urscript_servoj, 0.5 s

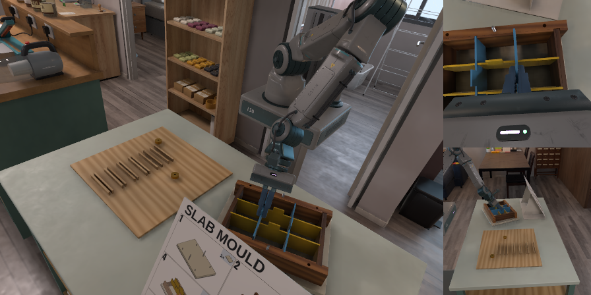R joints -63 50 -37 125 -27 -28 -127, 528 256 887, 57 22 -79, 36 -93 0, 3. Torso joints 590. Base. Camera 1005 471 1454, -63 -50 -59, -67 74 9
servoj([-1.0932, 0.8713, -0.6421, 2.1769, -0.4759, -0.4846, -2.2117])
rq_move(247)
set_torso([0.590])
set_base([0.000, 0.000, 0.0000])

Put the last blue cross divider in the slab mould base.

servoj([-1.0961, 0.9110, -0.6411, 2.1712, -0.4521, -0.5120, -2.2132])
rq_move(254)
set_base([0.000, 0.000, -0.0003])
